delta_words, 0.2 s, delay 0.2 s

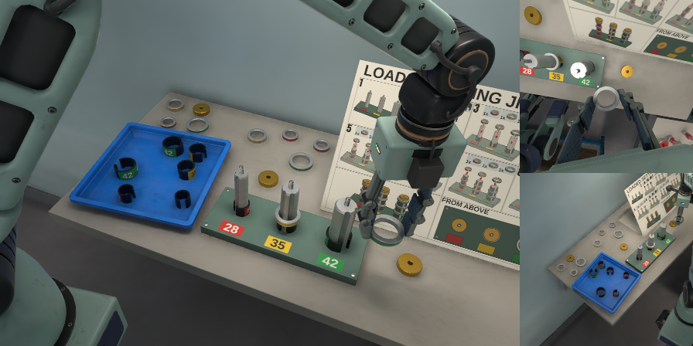R 207 493 402, 2 100 0, 100 -2 8, 53. Base. Camera 653, 2 70 72, 100 -2 0

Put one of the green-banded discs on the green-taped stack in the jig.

R left 43 up 15 away 60 tipaway 0 close 9
